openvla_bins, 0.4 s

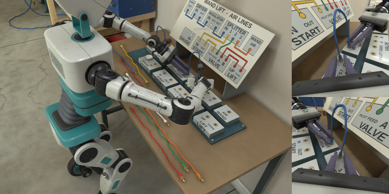R 290 -89 1483, 10 -13 99, 99 8 -9, 27. L 238 -153 1552, 75 65 10, -44 61 -66, 27. Base. Camera 1783, 0 -75 -67

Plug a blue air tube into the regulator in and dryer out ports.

123 128 109 123 128 126 61 113 115 124 132 127 132 70 128 128 128
